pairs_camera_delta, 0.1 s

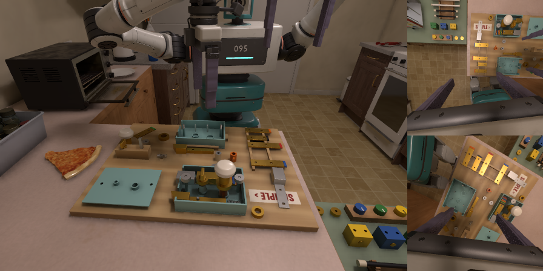R 0 -114 579, 0 85 53, 24 52 -82, 128. L 235 -247 568, 0 85 53, -99 6 -9, 128. Base. Camera 1331, 0 -85 -53

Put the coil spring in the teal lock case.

R: position x=-1 y=+0 z=+0 rotation rx=+0.0 ry=+0.1 rz=-0.1 | L: position x=-2 y=+0 z=+0 rotation rx=+0.0 ry=+0.1 rz=-0.1 | base forward=+0 left=+0 turn_left=-5.2
